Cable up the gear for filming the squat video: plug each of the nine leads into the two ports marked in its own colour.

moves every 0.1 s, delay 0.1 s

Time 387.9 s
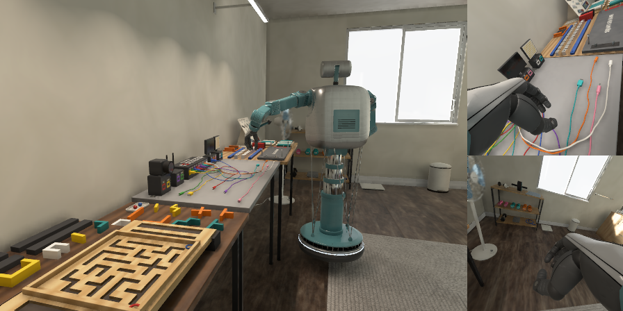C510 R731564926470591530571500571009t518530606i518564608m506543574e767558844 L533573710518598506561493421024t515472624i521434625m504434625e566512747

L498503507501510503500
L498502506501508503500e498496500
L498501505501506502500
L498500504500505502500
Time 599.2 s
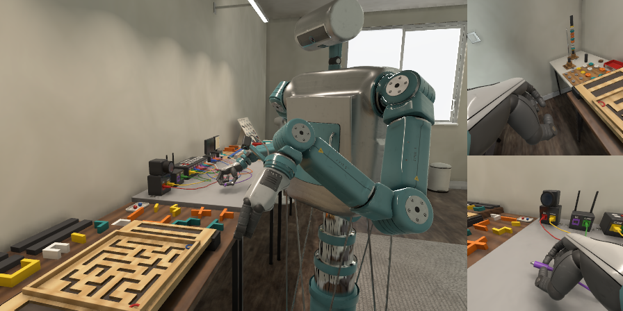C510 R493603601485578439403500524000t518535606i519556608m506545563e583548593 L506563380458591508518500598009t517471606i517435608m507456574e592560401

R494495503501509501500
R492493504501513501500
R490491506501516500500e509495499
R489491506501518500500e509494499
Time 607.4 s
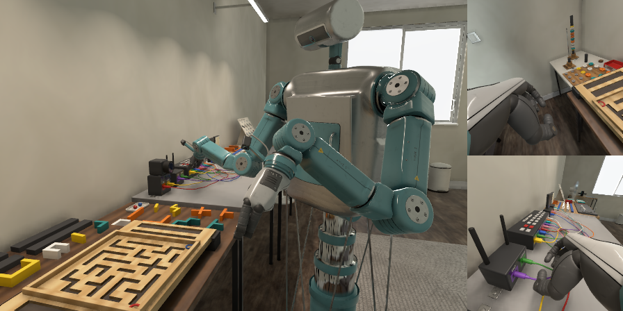C510 R450587626447582520536500593009t517530606i518564608m506544573e519566544 L506563380458591508518500598009t517471606i517435608m507456574e593560401

R507494498m500500501
R502498499
hold
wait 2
R502499504t500494500i499505499
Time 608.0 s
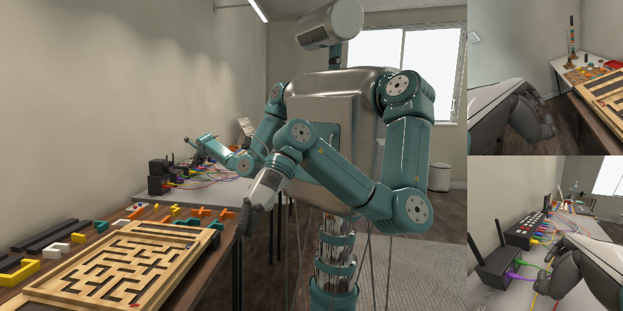C510 R452586625447582520536500593009t517530606i518564608m506544574e520566543 L506563380458591508518500598009t517471606i517435608m507456574e592560401

R506498509500499500500t499489501i498511499
R511496517500498500500t499489500
R516495524500497500500
R521493531500496501500
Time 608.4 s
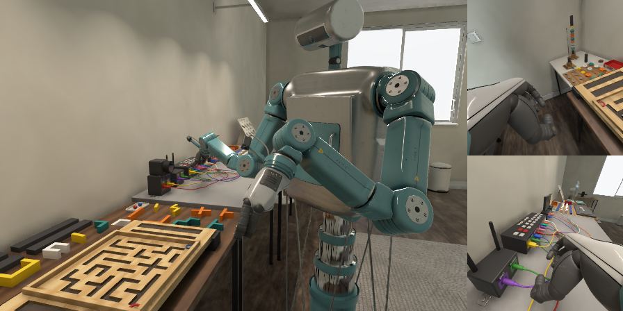C510 R458584634446582518533500595026t516518607i516575607m506544574e522567548 L506563380458591508518500598009t517471606i517435608m507456574e593560401

R524492535500495500500i500501500
R526491538500495500500
R527491539500495500500e517500534
R526491538500495501500e518498535
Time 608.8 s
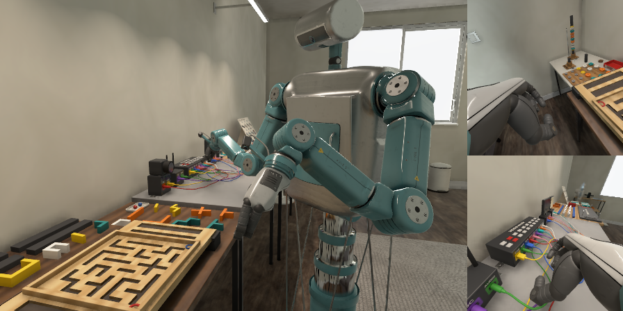C510 R467581648445582515526500596027t516518607i516576607m506544574e528568561 L506563380458591508518500598009t517471606i517435608m507456574e593560401

R525491537500495500500
R522492533500496500500
R519494527500496500500
R513496519
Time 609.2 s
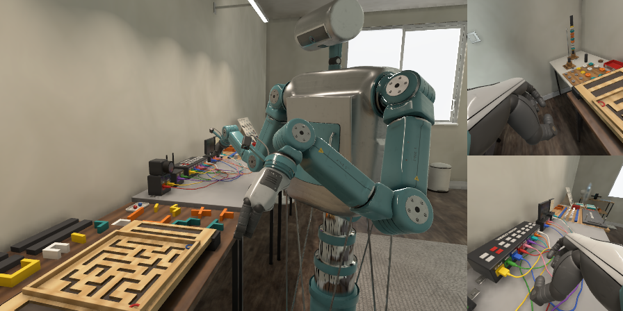C510 R477577661444582511520501598027t516518607i516576607m506544574e534565573 L506563380458591508518500598009t517471606i517435608m507456574e592560401

R508497512501499500500
R504498506
hold
hold
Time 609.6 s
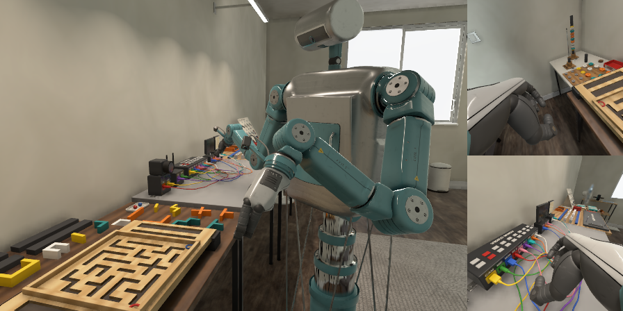C510 R479576665443582511519500598027t516518607i516576607m506544574e535565576 L506563380458591508518500598009t517471606i517435608m507456574e592560401

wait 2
B497497501
B490491503
B480483505
B471475508
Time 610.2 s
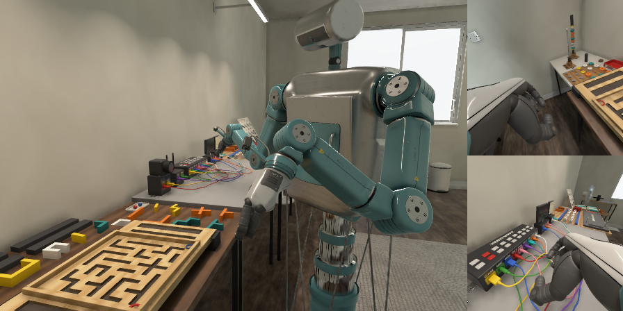C510 R479576667444582511518500598027t516518607i516576607m506544574e536565581 L508564383458591508518500598009t517471606i517435608m507456574e595560406

B463469510
B458464512
B455461513
B455461513
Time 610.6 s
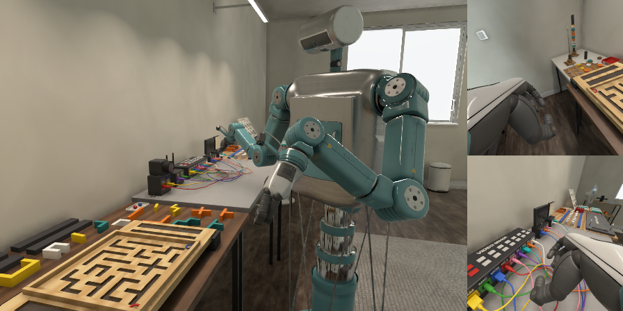C510 R481576687443582508514500599027t516518607i516576607m506544574e541565601 L521563404458591506514500599009t517471606i517435608m507456574e606560429

B457463512
B461467511
B468473509
B477480506
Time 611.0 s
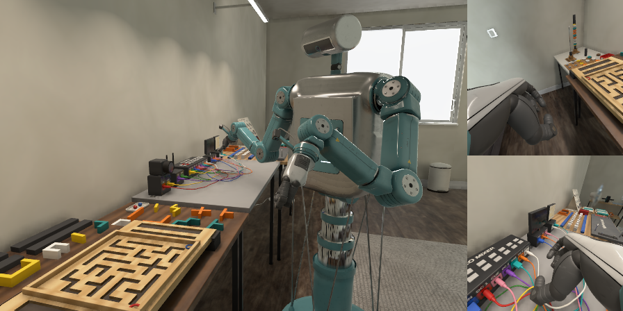C510 R483577704443582506511500599027t516518607i516576607m506544574e545565621 L531563422458591505511500599009t517471606i517435608m507456574e617560451

B486488504
hold
hold
hold
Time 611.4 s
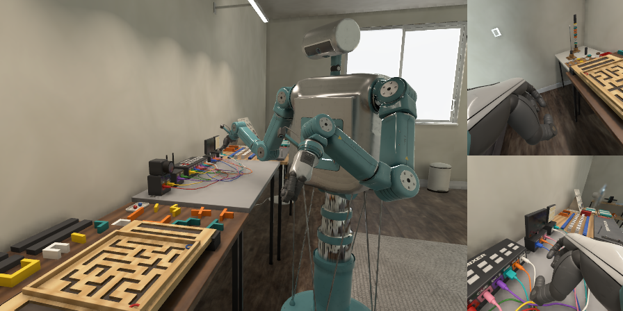C510 R483577709443582506510500599027t516518607i516576607m506544574e546565625 L535563428458591504510500600009t517471606i517435608m507456574e618560456

hold
hold
hold
hold
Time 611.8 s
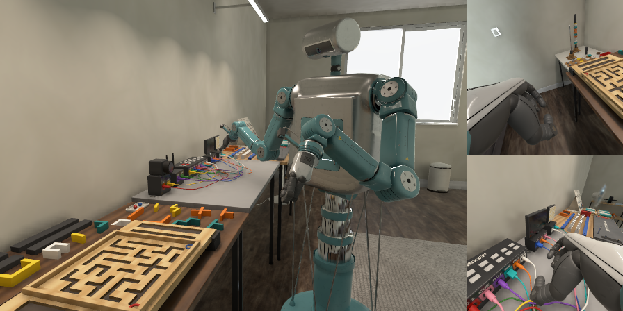C510 R483576709443582506510500599027t516518607i516576607m506544574e546565625 L534563427458591504510500600009t517471606i517435608m507456574e618560455

R496504497500502499500t500504500i500496500
R490509495500504498500t501509500i501491501
R482517490499507497500t501511500i501489501
R476523486499510496500t500504499i500498499
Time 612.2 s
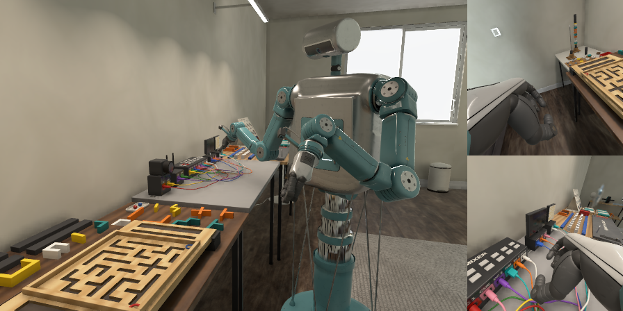C510 R480579707445583508514500599018t517523607i517570608m506544574e542565622 L534563427458591504510500600009t517471606i517435608m507456574e618560456

R474525487500509497500t501508496i502491495m500500498
R475524491500507497500t500496500i500497500m499500500
R479522497500505498500t500499501
R483520501t500500502m500500501
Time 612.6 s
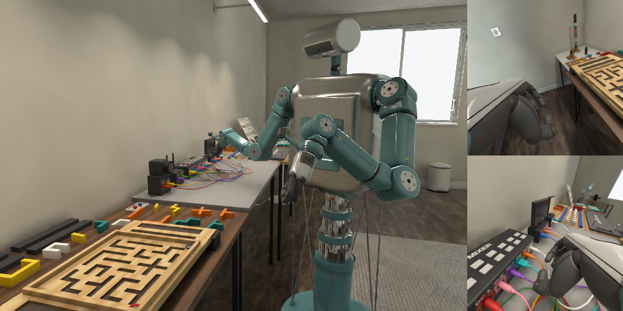C510 R469591703450586514527500596012t517527606i518563607m506543574e534563618 L534563427458591504510500600009t517471606i517435608m507456574e618560456

R489514502
R493508502t501506498i501493497m500500499
R497504501t500501500i500500499m500500501
Ri500501500m500500501
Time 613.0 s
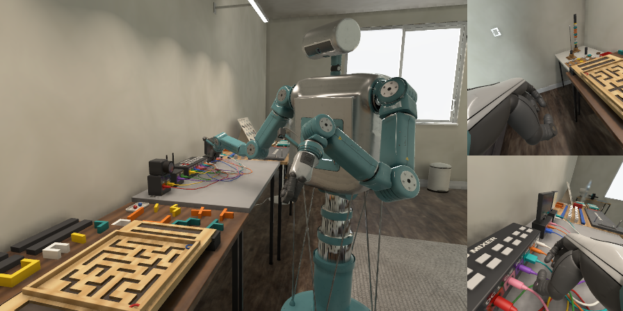C510 R465595704450586514527500596006t517531606i518561607m506543573e532561619 L534563427458591504510500600009t517471606i517435608m507456574e618560456

Rt500499501m500500501
hold
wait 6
R500500499
hold
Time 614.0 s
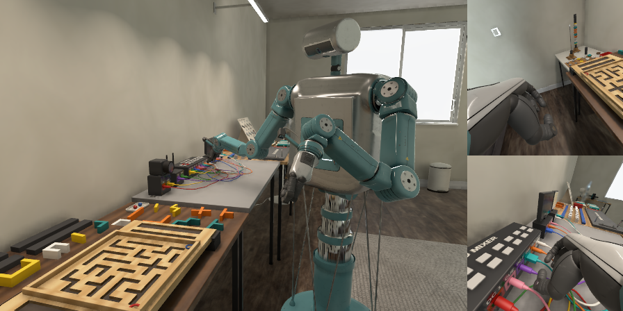C510 R465595703450586514527500596008t517530607i518563607m506543575e532561619 L534563427458591504510500600009t517471606i517435608m507456574e618560456

hold
hold
R498503501499500500500
R495507501
R493510501
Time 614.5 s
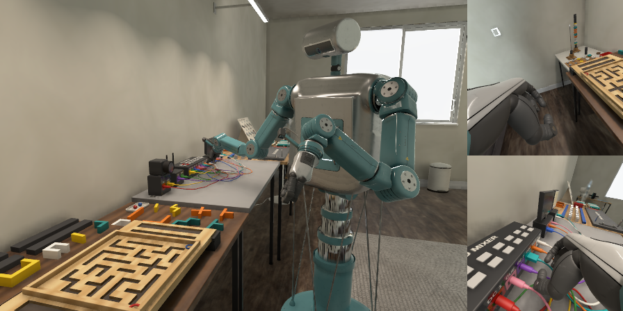C510 R464597704450586514527500596008t517530607i518563607m506543575e531561619 L534563427458591504510500600009t517471606i517435608m507456574e618560456

R492512501
R493512501
R495510501500499500500
R497507501
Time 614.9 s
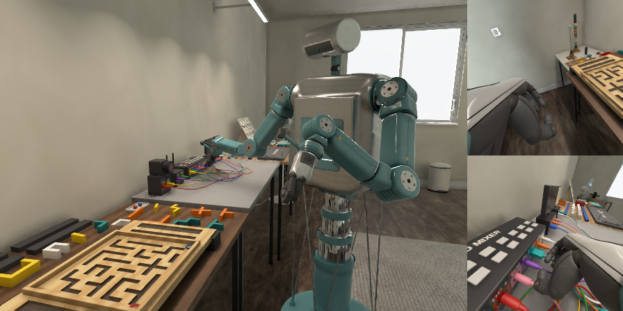C510 R461601704450586513527500596008t517530607i518563607m506543575e529559621 L534563427458591504510500600009t517471606i517435608m507456574e618560456

R499504500
R500502500
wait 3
Ri500501501
Rt500505500i500496501
hold
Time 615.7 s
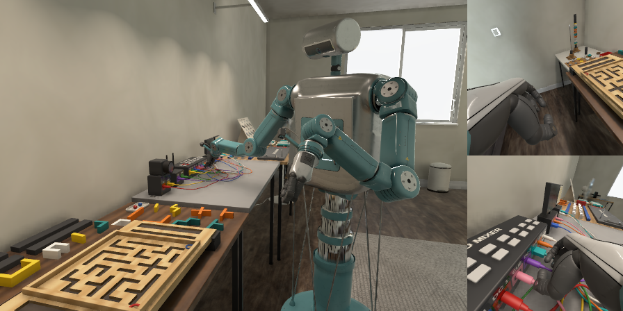C510 R461602704450586513526500596008t518531607i518563608m506543575e529559621 L534563427458591504510500600009t517471606i517435608m507456574e618560456

Ri500495500
Ri501494500
Ri501494500
Rt500502500i501494500
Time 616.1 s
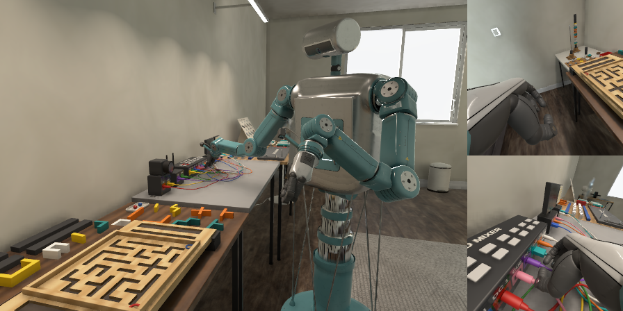C510 R461603704450586513526500596000t518535607i519556609m506543574e529559621 L534563427458591504510500600009t517471606i517435608m507456574e618560456

Rt500503499i500500499
Rt500504499
hold
Rt500503500
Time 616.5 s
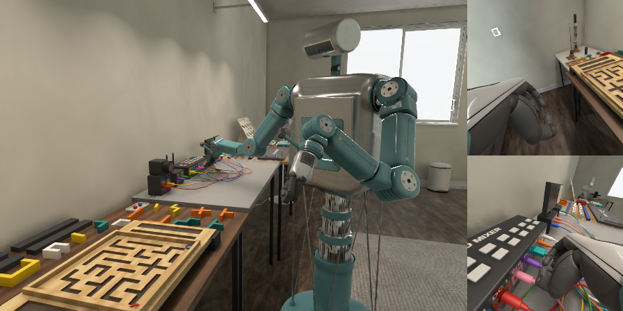C510 R461603704450586513526501596000t518537606i519556608m506543575e529559621 L534563427458591504510500600009t517471606i517435608m507456574e618560456

Rt500504500
hold
R499500500t500501499i500498499m500500499
R498501501t501508494i502491495m500500497
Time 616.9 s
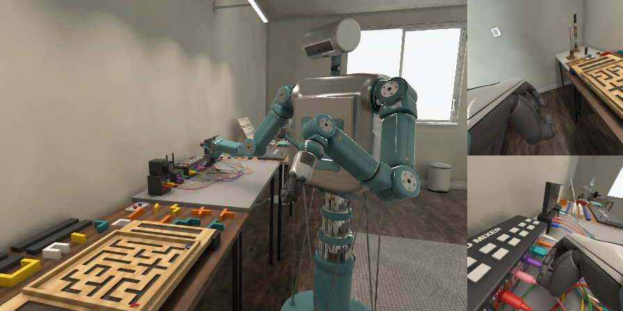C510 R461603704450586513526500596000t518540607i519556608m506543575e529559621 L534563427458591504510500600009t517471606i517435608m507456574e618560456

R496500501500501501500t502515489i503484490
R494499501500502502500t503520486i504481487m500500497
R493499501501502502500m500500497
R495500501501502501500t503516490i503486491m500500497
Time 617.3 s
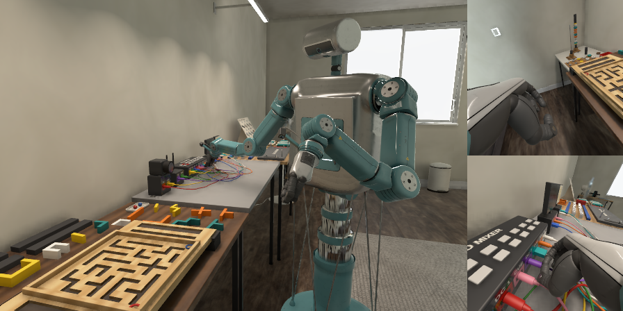C510 R459602705449585515528500596000t517542605i520552606m506544570e528558621 L534563427458591504510500600009t517471606i517435608m507456574e618560456

R495500500500501501500t503514491i503487492m500500497
R496501500500501501500t503515490i503486491m500500497
R497501500t503516490m500500497
R498502500t503517489i503485490m500500497
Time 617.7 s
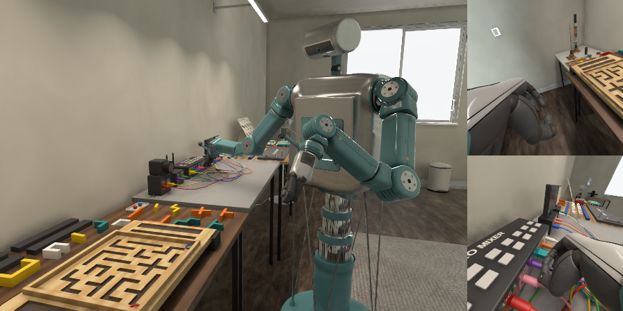C510 R458602705448584516530500595000t517542605i519552606m506544567e527557621 L534563427458591504510500600009t517471606i517435608m507456574e618560456

hold
Rt504517488i504484489m500501498
Rt504518488m500501498
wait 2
R499501500t503516489i503486490
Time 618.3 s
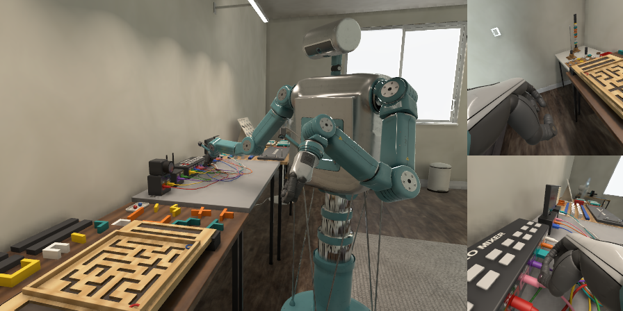C510 R458602704448584516530500595000t517542605i519552606m506545563e527557621 L534563427458591504510500600009t517471606i517435608m507456574e618560456

R500499500t502505496i501495496m500498503
R502499501499499499500t501493500i499507500m500500506
R506498501499498498500t501488503i499511502m500499507
R507500500500498498500i498510502
R507503500500498498500t500494501m500500502
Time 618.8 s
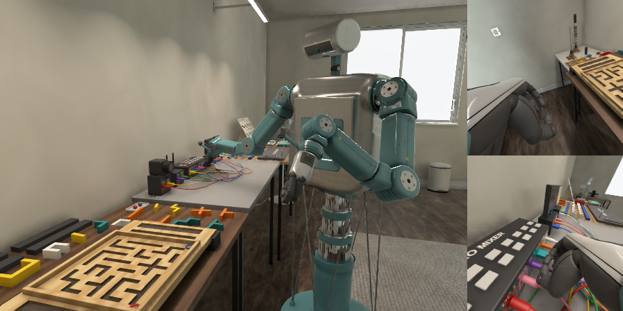C510 R460601704450585514528501596005t518533607i518561608m506543570e528558621 L534563427458591504510500600009t517471606i517435608m507456574e618560456

R504504500t500498499m500500502
R502503500i500501500m500500502
R500502500m500500502
Rm500500502
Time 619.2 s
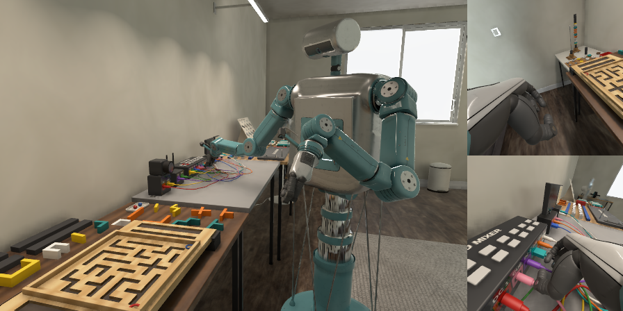C510 R461602705450586514527500596007t518531606i518563607m506543572e529559621 L534563427458591504510500600009t517471606i517435608m507456574e618560456

hold
hold
Rm500501501
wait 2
R499502500t500505500i500495500
R499503500
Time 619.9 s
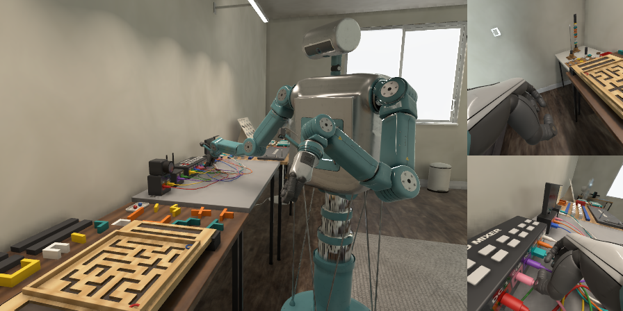C510 R461602705450586514527500596007t518532606i518563608m506544574e529559621 L534563427458591504510500600009t517471606i517435608m507456574e618560456

R499503500
Rt501504498i501497498m500500499
Rt501511494i502491494m500500497
Rt502517490i503486491
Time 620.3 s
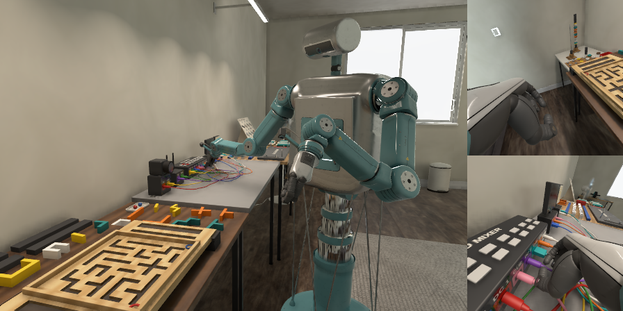C510 R461603704450586513527500596000t518537605i519556605m506544573e529559621 L534563427458591504510500600009t517471606i517435608m507456574e618560455

Rt501513493i502490495m500500497
Rt501509496m500500497
R500501500t501509496i501492497m500500497
Rt499498503i498500504m500500504
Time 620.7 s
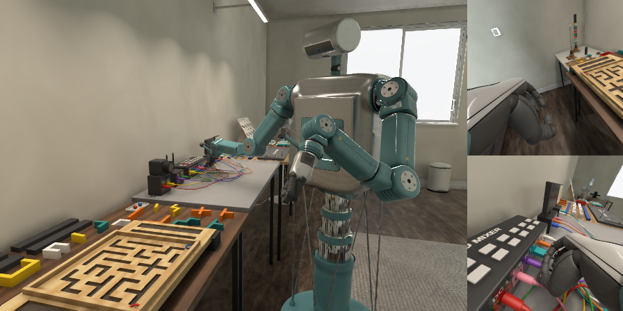C510 R461603705450586514527500596000t519542603i521553604m507544569e529558621 L534563427458591504510500600009t517471606i517435608m507456574e618560456

Rt499500503i498499504
Rt500502502i500498502
Rt500506497i501494496m499500500
R498503500t502514491i503487490m500500497
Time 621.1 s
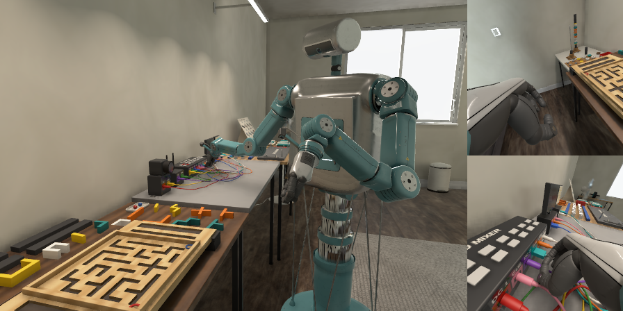C510 R461602705450586514527500596000t518542606i519553608m506544573e529558621 L534563427458591504510500600009t517471606i517435608m507456574e618560456

R496503500500500501500t503519486i504482486
R494502501500501502500t503518488i504483488m500500497
R493502500500502502500m500500497
R494502500500502502500m500500497
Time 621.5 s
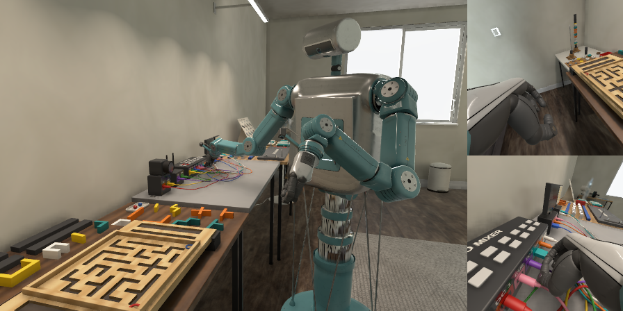C510 R460602705449585515529500596000t518543605i519552607m506544569e528558621 L535563427458591504510500600009t517471606i517435608m507456574e618560456

R494502500m500500497
Rm500500497
R495503500500500500500m500500497
R495503500m500500497
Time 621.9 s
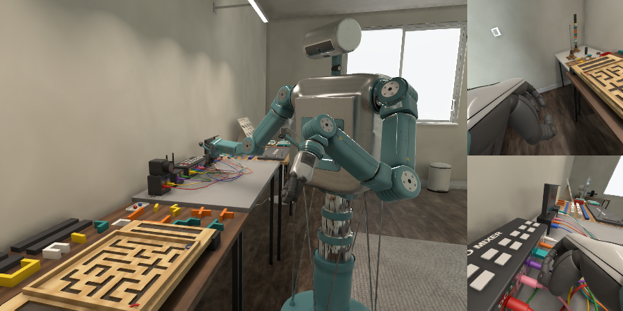C510 R459602705448584517530500595000t518543605i519552607m507544565e527558621 L535563427458591504510500600009t517471606i517435608m507456574e618560456

hold
Rm500501498
hold
Rt502514491i503487491m500501498
Rt502510494i503491494m500501497
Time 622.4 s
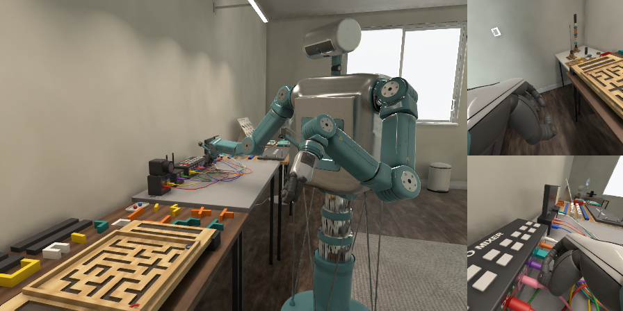C510 R459602705448584517530500595000t518543605i519552607m507545562e527557621 L535563427458591504510500600009t517471606i517435608m507456574e618560456

Rt501507495i502493495m500500498
R498503500t501502497i501498497m500499502
R498500500t500493500i499507500m500500507
R501495500t499486503i497512502m500499508
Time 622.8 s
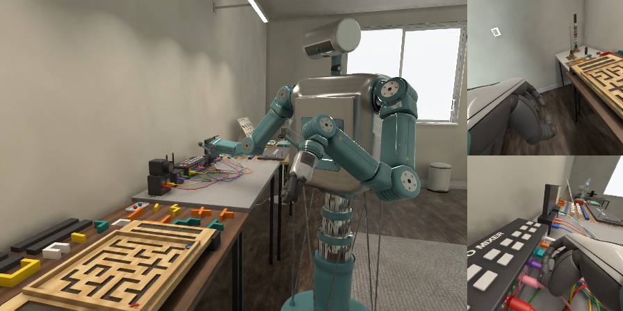C510 R458602705448584516530500595000t518541603i520554606m507544564e527557621 L534563427458591504510500600009t517471606i517435608m507456574e618560456

R504490499t499486504i498513503
R509486498t500492501i499507501m500500506
R513485497t500498500i499502500m500500506
R513488497i499499500
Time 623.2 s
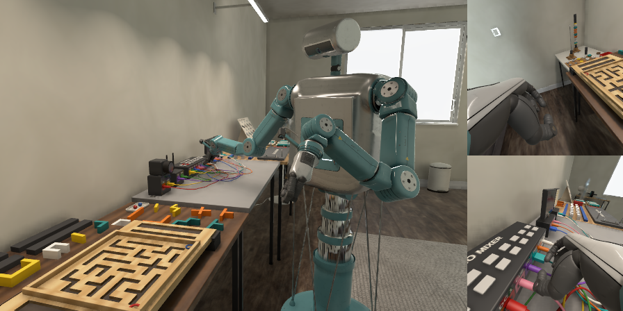C510 R462597704448584516530500595011t517529606i518565608m507544572e529560619 L534563427458591504510500600009t517471606i517435608m507456574e618560456

R511492497t500501500
R506496498i500499500
Rt500501500i500499500
hold
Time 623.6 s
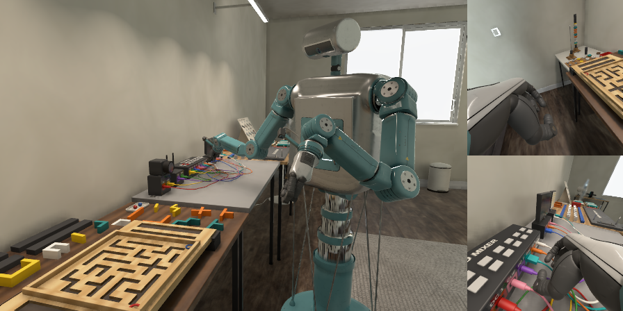C510 R465594703448584516530500595008t517530606i518564608m507544574e531561617 L534563427458591504510500600009t517471606i517435608m507456574e618560456

Rt500501500i500499500
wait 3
R503496498t499494501i499506500
R506492495t499488501i499512499
R512486490500498500500t499488502i499512500
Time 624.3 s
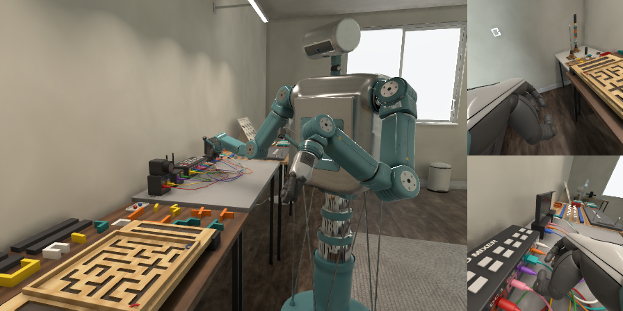C510 R466592702448584516529500596021t517522607i517572608m507544574e532562616 L534563427458591504510500600009t517471606i517435608m507456574e618560456

R517480486t499493500i499506500e515511490
R523475481500497500500t500497499
R527471476500496500500
R531470473500496500500t500500499
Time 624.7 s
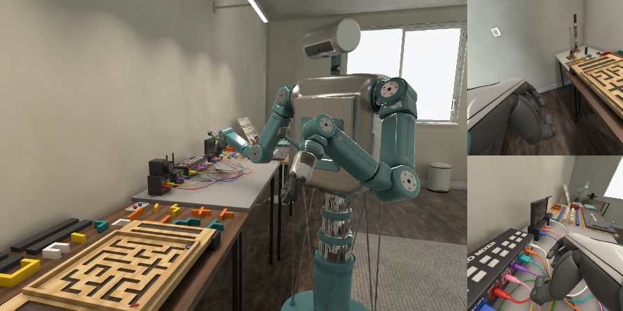C510 R475582694447584514526500597027t516518607i516575608m507544574e539567611 L534563427458591504510500600009t517471606i517435608m507456574e618560455

R533472472500496500500
R531475474500495500500
R527479477500496500500
R520485483499497500500e513504495
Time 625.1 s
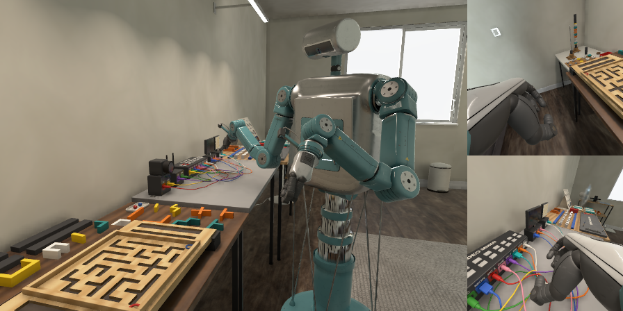C510 R488571683446583511520500598027t516518606i516575608m507544574e546571604 L534563427458591504510500600009t517471606i517435608m507456574e618560455

R512491490
R505496496
hold
R500500499
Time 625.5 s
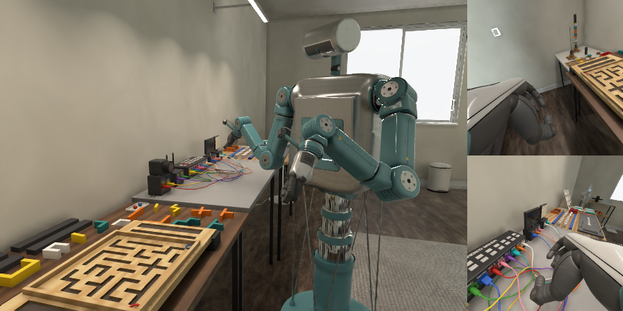C510 R491569680446584510518501598027t516518606i516575608m507544574e549571604 L534563427458591504510500600009t517471606i517435608m507456574e618560456

hold
R500500500
hold
hold
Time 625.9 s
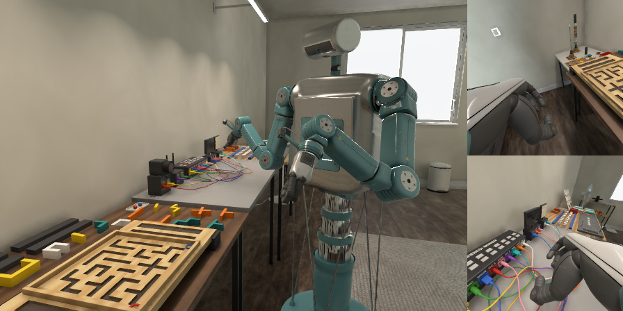C510 R491569680446584510518501598027t516518606i516575608m507544574e548571603 L534563427458591504510500600009t517471606i517435608m507456574e618560456

hold
hold
hold
hold
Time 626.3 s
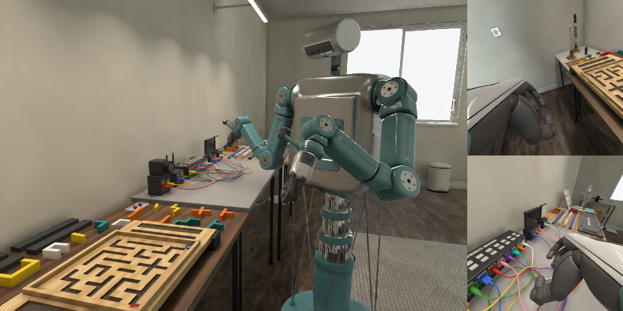C510 R491569680446584510518501598027t516518606i516575608m507544574e548571603 L534563427458591504510500600009t517471606i517435608m507456574e618560456

done
